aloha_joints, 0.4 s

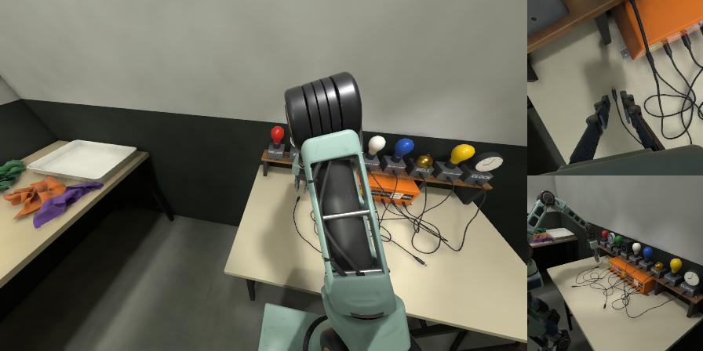R joints -31 40 -28 99 23 37 4, 579 83 910, 17 -4 -98, -19 -98 1, 26. Torso joints 371. Base. Camera 1 151 1512, 72 14 -68, 19 -98 0
[-0.545, 0.695, -0.486, 1.736, 0.401, 0.640, 0.064, 0.19, 0.371, 0.000, 0.000, 0.000]

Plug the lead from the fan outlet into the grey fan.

[-0.537, 0.731, -0.467, 1.749, 0.420, 0.595, 0.069, 0.19, 0.371, 0.000, 0.000, 0.000]
